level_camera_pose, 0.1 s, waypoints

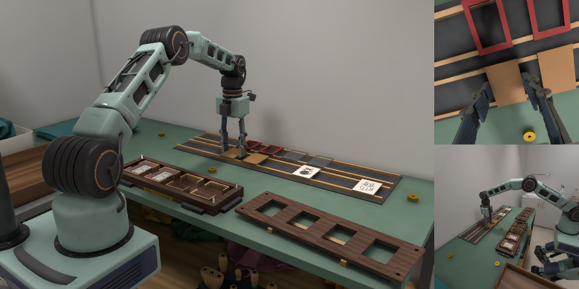R 40 478 1244, 0 100 0, 79 0 -62, 55. Base. Camera 512, -1 35 94, 100 3 0
R510620561500600500579500438055 B500500500

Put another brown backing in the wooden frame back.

R510619561500600500579500438047
